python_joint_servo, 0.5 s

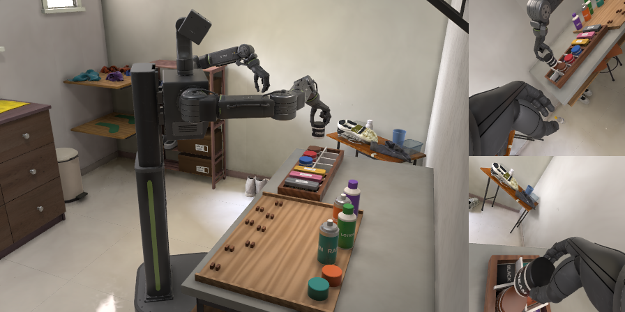R joints 91 14 -88 77 62 -69 53, 623 31 185, -1 -1 -100, 97 26 -1, 48, tips 13 9 105, 20 70 105, 5 70 105, -8 36 47, -18 35 42. L joints 141 87 -122 115 -70 70 163, 429 333 273, 0 0 -100, -71 71 -1, 15, tips 13 -25 105, 20 -53 105, 5 -54 105, -9 -34 55, -18 -33 50. Torso joints 687. Base. Camera -16 -1639 734, 15 92 -37, 99 -16 0
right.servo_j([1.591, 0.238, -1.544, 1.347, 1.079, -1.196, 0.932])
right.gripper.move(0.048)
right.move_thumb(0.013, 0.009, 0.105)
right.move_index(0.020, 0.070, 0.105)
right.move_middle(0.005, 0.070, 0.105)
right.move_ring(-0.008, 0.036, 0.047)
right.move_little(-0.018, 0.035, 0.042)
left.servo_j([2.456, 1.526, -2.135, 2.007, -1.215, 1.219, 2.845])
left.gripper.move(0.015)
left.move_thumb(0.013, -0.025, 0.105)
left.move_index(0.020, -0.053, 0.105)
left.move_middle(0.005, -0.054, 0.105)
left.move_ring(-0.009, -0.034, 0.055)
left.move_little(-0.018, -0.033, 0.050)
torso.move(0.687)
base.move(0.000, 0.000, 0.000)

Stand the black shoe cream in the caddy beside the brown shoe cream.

right.servo_j([1.513, 0.080, -1.605, 1.134, 1.021, -1.081, 0.935])
right.gripper.move(0.033)
right.move_thumb(0.014, 0.029, 0.102)
right.move_index(0.019, 0.059, 0.104)
right.move_middle(0.005, 0.059, 0.103)
right.move_ring(-0.009, 0.035, 0.047)
right.move_little(-0.018, 0.034, 0.043)
left.servo_j([2.464, 1.521, -2.129, 2.003, -1.208, 1.228, 2.850])
left.move_thumb(0.012, -0.025, 0.104)
torso.move(0.682)
